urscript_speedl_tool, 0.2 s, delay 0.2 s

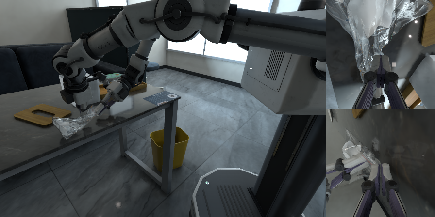R -237 318 590, -55 50 -67, 32 86 39, 1. L -275 306 547, -13 93 35, -78 -32 54, 0. Camera 1096, 2 45 89, 100 -4 0

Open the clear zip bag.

speedl(in_tool([0.000, 0.000, 0.000, 0.00, 0.00, 0.00]), a=5) # right
rq_move(255) # right
speedl(in_tool([0.002, -0.011, 0.012, 0.00, 0.00, -0.01]), a=5) # left
rq_move(215) # left
